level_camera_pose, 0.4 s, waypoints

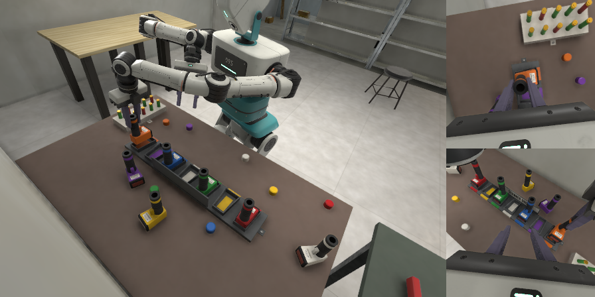R -103 520 774, -7 80 -60, -99 0 12, 56. L -316 586 714, -12 99 9, 60 0 80, 33. Base. Camera 747, 7 70 71, 100 -9 0
R474630443493580440401500512056 L421646429488599509560500580033 B500500500

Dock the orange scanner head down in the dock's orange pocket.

R474630443493580440401500511056 L421648429488599509560500580000
